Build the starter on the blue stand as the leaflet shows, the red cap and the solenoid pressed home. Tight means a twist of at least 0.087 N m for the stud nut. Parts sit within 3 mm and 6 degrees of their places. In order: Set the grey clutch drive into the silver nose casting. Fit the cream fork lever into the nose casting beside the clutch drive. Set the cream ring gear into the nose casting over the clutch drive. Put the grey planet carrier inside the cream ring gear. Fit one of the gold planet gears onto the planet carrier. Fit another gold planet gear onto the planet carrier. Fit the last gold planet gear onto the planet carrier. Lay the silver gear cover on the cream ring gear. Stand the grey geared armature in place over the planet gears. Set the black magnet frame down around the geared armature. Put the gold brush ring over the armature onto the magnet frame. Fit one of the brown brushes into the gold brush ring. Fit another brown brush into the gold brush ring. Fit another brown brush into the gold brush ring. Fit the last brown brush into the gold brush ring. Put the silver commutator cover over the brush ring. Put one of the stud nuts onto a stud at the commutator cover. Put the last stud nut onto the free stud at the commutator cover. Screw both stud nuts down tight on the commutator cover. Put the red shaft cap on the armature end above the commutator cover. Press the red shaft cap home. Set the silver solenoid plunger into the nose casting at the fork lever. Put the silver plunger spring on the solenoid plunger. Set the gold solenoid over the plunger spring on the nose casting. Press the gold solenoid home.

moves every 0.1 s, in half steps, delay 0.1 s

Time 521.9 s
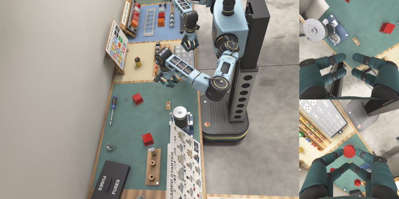C552 R525763538494600494573501432022t519481630i519519631m481506626r481494626e515713616 L487759467500600500428500569011t519514609i519486609m481487609r481513609e545720420

B509513514
B516523525
B522532535
B527541544
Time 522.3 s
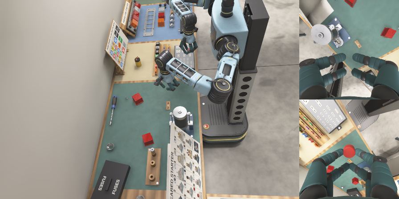C552 R520762530494600493576500435022t519481630i519519631m481506626r481494626e508714609 L486759458500600499424500565011t519514609i519486609m481487609r481513609e545720414

B532548551
B535553556
B537557560
B537559563
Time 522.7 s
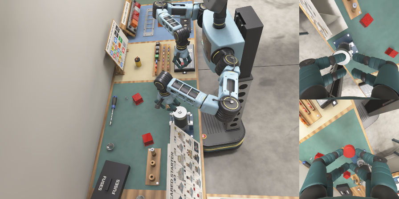C552 R508763499495600493585500447022t519481630i519519631m481506626r481494626e486714579 L484759423500600500416500554011t519514609i519486609m481487609r481513609e550720391

R504498501 B538559563
B537558561
B535554558
B531549552
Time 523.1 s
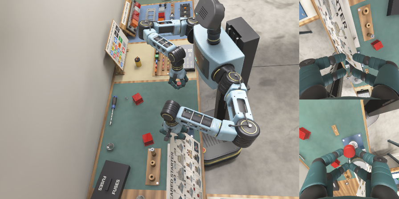C552 R500763461496600492593501463022t519481630i519519631m481506626r481494626e464713536 L491759382500600500407500538011t519514609i519486609m481487609r481513609e561720363

B528542545
B523535537
B517525528
B511515517
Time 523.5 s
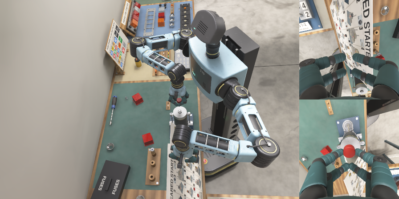C552 R499763435497600492597501475022t519481630i519519631m481506626r481494626e453713502 L499759354500600500403500526011t519514609i519486609m481487609r481513609e572720343

hold
hold
hold
hold
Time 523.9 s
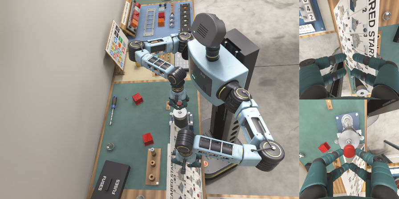C552 R499762431497600491597501477022t519481630i519519631m481506626r481494626e451713494 L501759351500600500403500524011t519514609i519486609m481487609r481513609e575720338

hold
hold
hold
hold
